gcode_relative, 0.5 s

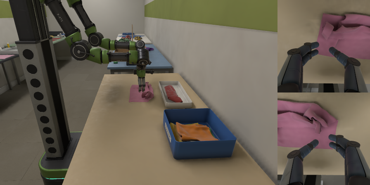R 563 -145 77, 0 0 -100, 11 -99 0, 26, tips 0 -22 145, 12 21 146, -12 21 146. L 573 85 76, 0 0 -100, -5 -100 0, 27, tips 0 23 145, 12 -21 146, -12 -21 146. Base. Camera 497 -1219 524, 4 91 -40, 100 -5 0

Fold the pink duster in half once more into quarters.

T1 G91 G1 X-38.0 Y-9.9 Z-24.1 A0.1 B-0.2 C-5.7 S26.0
T2 G91 G1 X-32.3 Y4.9 Z-25.9 A0.0 B-0.2 C-3.5 S26.6
